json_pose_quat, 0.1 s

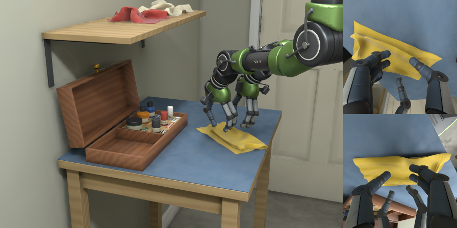R 300 -99 55, 14 15 -98, -73 68 0, 40, tips 0 -29 145, 12 28 146, -12 28 147. L 355 -46 54, -10 -11 -99, 88 -46 -4, 40, tips 0 29 145, 12 -28 147, -12 -28 147. Base. Camera 92 1270 559, 30 -90 -33, -95 -31 0
{"right": {"position": [0.300, -0.099, 0.055], "rotation": [0.097, -0.398, 0.911, 0.041], "gripper": 0.040, "thumb": [0.000, -0.029, 0.145], "index": [0.012, 0.028, 0.146], "middle": [-0.012, 0.028, 0.147]}, "left": {"position": [0.355, -0.046, 0.054], "rotation": [0.020, 0.853, 0.517, -0.071], "gripper": 0.040, "thumb": [0.000, 0.029, 0.145], "index": [0.012, -0.028, 0.147], "middle": [-0.012, -0.028, 0.147]}, "base": [0.000, 0.000, 0.000]}

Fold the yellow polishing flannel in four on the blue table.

{"right": {"position": [0.299, -0.096, 0.045], "rotation": [0.096, -0.352, 0.929, 0.059]}, "left": {"position": [0.359, -0.042, 0.043], "rotation": [0.013, 0.858, 0.510, -0.057], "gripper": 0.041}}
